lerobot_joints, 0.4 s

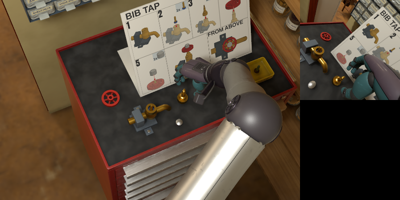R joints 49 64 19 78 34 36 -104, 573 -244 110, 0 0 -100, 81 58 0, 47, tips 15 16 125, 24 78 126, 6 77 126, -10 40 66, -22 40 59. Torso joints 963. Base. Camera 1 29 1300, 42 -11 -90, -19 -98 4
{"j1.pos": 49.2, "j2.pos": 63.5, "j3.pos": 19.3, "j4.pos": 78.0, "j5.pos": 33.7, "j6.pos": 35.8, "j7.pos": -104.2, "grip.pos": 49, "thumb_x.pos": 15.1, "thumb_y.pos": 16.0, "thumb_z.pos": 124.5, "index_x.pos": 23.8, "index_y.pos": 78.0, "index_z.pos": 125.6, "middle_x.pos": 6.3, "middle_y.pos": 77.4, "middle_z.pos": 125.5, "ring_x.pos": -9.9, "ring_y.pos": 40.0, "ring_z.pos": 65.9, "little_x.pos": -21.6, "little_y.pos": 39.6, "little_z.pos": 59.2, "t1.pos": 962.8, "forward.pos": 0.0, "left.pos": 0.0, "turn_left.pos": 0.0}

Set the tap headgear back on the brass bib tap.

{"j1.pos": 48.5, "j2.pos": 65.9, "j3.pos": 19.6, "j4.pos": 76.7, "j5.pos": 33.8, "j6.pos": 34.4, "j7.pos": -104.6, "grip.pos": 49, "thumb_x.pos": 15.0, "thumb_y.pos": 15.8, "thumb_z.pos": 124.5, "index_x.pos": 23.2, "index_y.pos": 78.3, "index_z.pos": 125.6, "middle_x.pos": 6.3, "middle_y.pos": 77.4, "middle_z.pos": 125.6, "ring_x.pos": -9.9, "ring_y.pos": 40.0, "ring_z.pos": 65.7, "little_x.pos": -21.4, "little_y.pos": 39.6, "little_z.pos": 58.9, "t1.pos": 962.8, "forward.pos": 0.0, "left.pos": 0.2, "turn_left.pos": 0.0}
